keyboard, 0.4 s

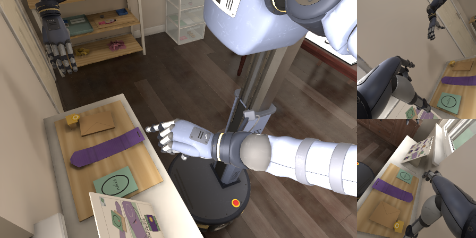R -349 459 653, 4 100 1, 37 -1 -93, 96, tips 15 -37 107, 21 130 107, 4 131 108, -13 131 105, -31 125 83. L -11 463 315, -54 82 20, 76 57 -29, 72, tips 15 12 123, 15 -106 124, 6 -43 75, -10 -40 66, -22 -39 60. Base. Camera 821, 3 76 65, 100 -3 0

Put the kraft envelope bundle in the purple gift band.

R> d1 f22 L> d1 f22 x1
